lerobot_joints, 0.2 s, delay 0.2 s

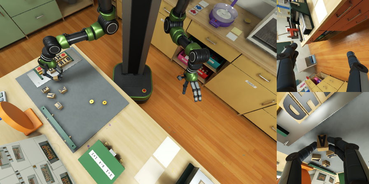R joints 58 -9 103 1 -50 -155, 334 -548 47, 30 7 -95, -23 97 0, 23, tips 0 -21 145, 12 19 146, -12 19 147. L joints 10 -12 124 0 -100 -1, 495 295 176, 77 14 -62, -61 -9 -78, 126, tips 0 75 145, 12 -74 147, -12 -74 147. Torso joints 691. Base. Camera 793 -92 869, -41 10 -91, 2 99 10
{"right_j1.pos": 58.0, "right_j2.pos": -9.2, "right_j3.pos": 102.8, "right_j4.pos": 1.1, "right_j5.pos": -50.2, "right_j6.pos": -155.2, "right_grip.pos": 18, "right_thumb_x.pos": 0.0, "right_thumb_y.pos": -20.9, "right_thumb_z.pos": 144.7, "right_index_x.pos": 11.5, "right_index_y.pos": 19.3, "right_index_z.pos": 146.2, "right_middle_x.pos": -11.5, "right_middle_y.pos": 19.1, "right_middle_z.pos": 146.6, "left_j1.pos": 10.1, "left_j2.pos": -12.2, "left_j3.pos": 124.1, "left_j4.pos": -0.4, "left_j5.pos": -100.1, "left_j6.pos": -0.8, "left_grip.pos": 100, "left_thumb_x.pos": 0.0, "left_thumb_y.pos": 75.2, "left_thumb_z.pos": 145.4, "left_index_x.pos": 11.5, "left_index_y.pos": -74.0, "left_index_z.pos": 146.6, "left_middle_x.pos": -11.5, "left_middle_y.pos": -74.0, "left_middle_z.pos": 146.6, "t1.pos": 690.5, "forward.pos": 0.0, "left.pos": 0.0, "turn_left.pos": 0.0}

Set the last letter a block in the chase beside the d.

{"right_j1.pos": 42.4, "right_j2.pos": -4.0, "right_j3.pos": 99.3, "right_j4.pos": -25.7, "right_j5.pos": -62.9, "right_j6.pos": -149.3, "right_grip.pos": 7, "right_thumb_x.pos": 0.0, "right_thumb_y.pos": -10.9, "right_thumb_z.pos": 141.5, "right_index_x.pos": 11.5, "right_index_y.pos": 11.5, "right_index_z.pos": 143.6, "right_middle_x.pos": -11.5, "right_middle_y.pos": 10.6, "right_middle_z.pos": 143.3, "left_j1.pos": 10.1, "left_j2.pos": -12.2, "left_j3.pos": 124.0, "left_j4.pos": -0.4, "left_j5.pos": -100.1, "left_j6.pos": -0.8, "left_grip.pos": 100, "left_thumb_x.pos": 0.0, "left_thumb_y.pos": 75.2, "left_thumb_z.pos": 145.4, "left_index_x.pos": 11.5, "left_index_y.pos": -74.1, "left_index_z.pos": 146.5, "left_middle_x.pos": -11.5, "left_middle_y.pos": -74.1, "left_middle_z.pos": 146.5, "t1.pos": 690.5, "forward.pos": 0.0, "left.pos": 0.0, "turn_left.pos": 0.0}
